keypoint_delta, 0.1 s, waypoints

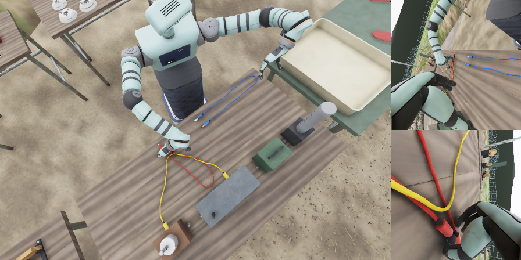R -276 943 245, -40 82 41, -71 0 -70, 10, tips 14 23 90, 15 55 91, 5 36 62. L 282 691 537, 13 94 -32, 92 0 39, 81, tips 13 10 103, 18 -89 104, 3 -90 105. Base. Camera 944, -9 93 35, 100 10 0

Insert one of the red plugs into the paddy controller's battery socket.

R501500500494499496501499502t500503501i500497501m500500501 L500500501500500498500500498 B500500500
